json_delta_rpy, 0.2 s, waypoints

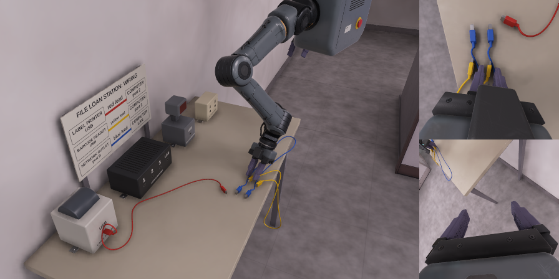R 269 -266 1007, -5 62 -78, 92 -27 -27, 94. L -18 492 803, 4 53 -85, 100 -7 0, 24. Base. Camera -593 1371 1708, 55 -60 -58, -74 -67 0

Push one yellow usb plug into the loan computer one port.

{"right": {"position": {"x": -0.2, "y": -0.2, "z": -0.1}}, "left": {"position": {"x": 0.0, "y": 0.0, "z": 0.1}, "grip": 0.00}}
